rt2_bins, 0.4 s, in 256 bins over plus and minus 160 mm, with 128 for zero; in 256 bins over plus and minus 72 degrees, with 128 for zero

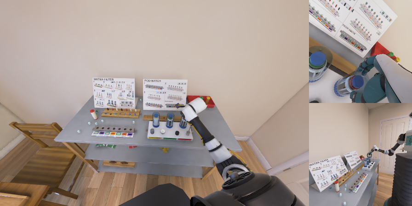R 470 -449 153, -1 0 -100, 88 -48 -1, 49, tips 16 15 124, 24 79 125, 6 78 125, -10 40 60, -21 40 54. Base. Head -22 40. Camera 70 -37 723, 71 -29 -64, -38 -93 0

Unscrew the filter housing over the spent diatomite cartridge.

0 128 128 129 128 128 200 165 128 128 128 128 128 128 128 128 128 128 129 126 127 129 126 128 128 128 128 128
